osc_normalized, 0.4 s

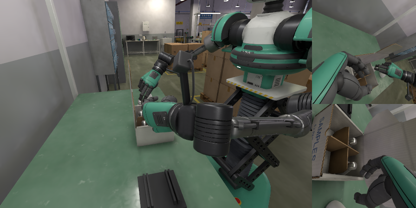R 544 -159 128, 39 -24 -89, 62 78 6, 43, tips 15 18 125, 24 76 126, 6 75 126, -10 40 62, -22 40 56. L 571 148 247, -51 -85 -16, -84 44 31, 22, tips 15 -28 125, 24 -65 125, 6 -65 125, -10 -41 66, -21 -39 60. Base. Camera 712 506 422, -29 -85 -44, -94 33 -2

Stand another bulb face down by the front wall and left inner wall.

[-0.108, -0.394, -0.074, 0.112, 0.038, -0.019, 0.12, -0.001, 0.006, 0.000, 0.000, 0.000, 0.000, 0.000, 0.000, 0.000, 0.001, -0.002, 0.016, -0.001, -0.003, 0.016, 0.000, 0.000, 0.000, 0.000, 0.000, 0.000, 0.54, 0.000, 0.000, 0.000, 0.000, 0.000, 0.000, 0.000, 0.000, 0.000, 0.000, 0.000, 0.000, 0.000, 0.000, 0.000, 0.000, 0.000, 0.000]
